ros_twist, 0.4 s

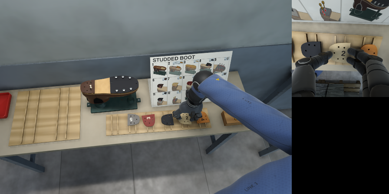R 602 -605 825, 0 0 -100, -3 -100 0, 43, tips 0 -35 177, 15 30 178, -15 30 178. Base. Camera 197 -320 1898, 45 -7 -89, -12 -99 2

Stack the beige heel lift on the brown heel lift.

twist: {linear: {x: 0.000, y: 0.000, z: 0.046}, angular: {x: 0.00, y: 0.00, z: 0.00}}
gripper: {position: 0.028}
thumb: {thumb_x: 0.000, thumb_y: 0.000, thumb_z: 0.000}
index: {index_x: 0.000, index_y: 0.000, index_z: 0.000}
middle: {middle_x: 0.000, middle_y: 0.000, middle_z: 0.000}
cmd_vel: {linear: {x: 0.000, y: 0.000}, angular: {z: 0.000}}
